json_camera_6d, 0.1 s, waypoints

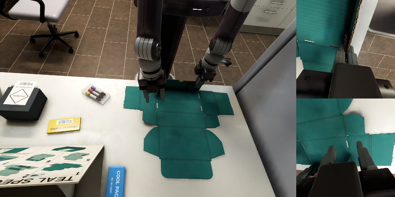R 27 -3 612, 13 65 75, -99 6 11, 50. L 241 -69 745, -10 57 82, -1 -82 57, 9. Base. Camera 607, 10 -55 -83
{"right": {"position": [0.027, -0.003, 0.612], "rotation": [-0.024, 0.760, -0.650, -0.992, 0.064, 0.112], "gripper": 0.050}, "left": {"position": [0.241, -0.069, 0.745], "rotation": [-0.994, -0.050, -0.093, -0.012, -0.821, 0.570], "gripper": 0.009}, "base": [0.000, 0.000, 0.000]}

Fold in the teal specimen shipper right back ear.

{"right": {"position": [-0.042, -0.041, 0.625], "rotation": [-0.040, 0.764, -0.645, -0.964, 0.139, 0.225], "gripper": 0.053}, "left": {"position": [0.242, -0.069, 0.745], "rotation": [-0.995, -0.051, -0.090, -0.009, -0.824, 0.567], "gripper": 0.000}, "base": [0.000, 0.001, -0.001]}
